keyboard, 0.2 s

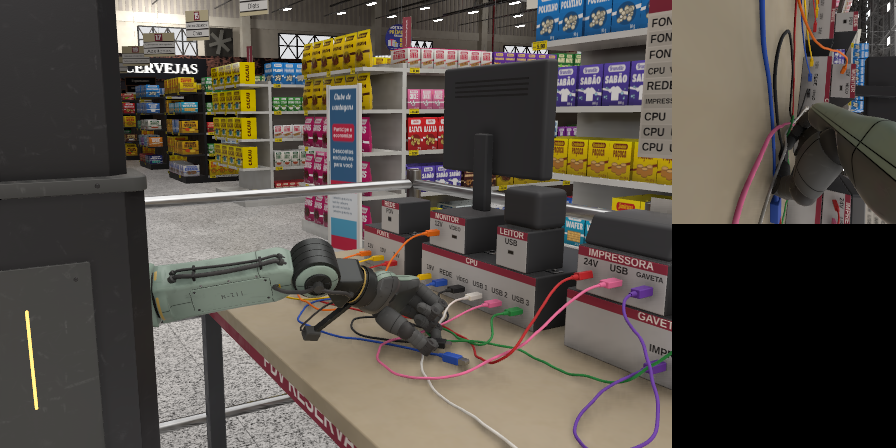R 168 377 964, 76 61 -22, 32 -6 95, 10, tips 20 35 129, 23 77 131, 8 52 89, -13 48 80. Base. Camera 382, 0 18 98, 100 1 0

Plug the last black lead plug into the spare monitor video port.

> x5 thumb 1 1 0 index 0 -3 0
